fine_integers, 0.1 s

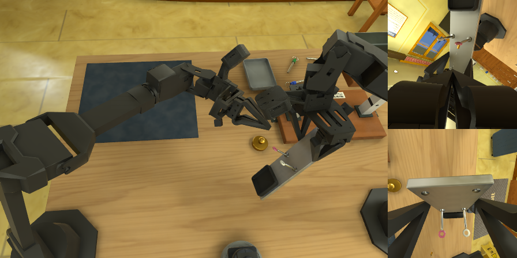R 201 -118 1031, -38 -7 -92, -92 -4 38, 60. L 251 -40 1043, -61 -79 -5, 64 -46 -61, 0. Camera 19 139 1472, 47 -6 -88, -7 -100 3
20140,-11781,103100,20369,-19228,-3260,5958,25076,-3986,104333,15309,15251,-20346,0

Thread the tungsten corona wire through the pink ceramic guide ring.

20140,-11777,103099,20385,-19227,-3245,5462,25077,-3987,104332,15320,15247,-20362,0
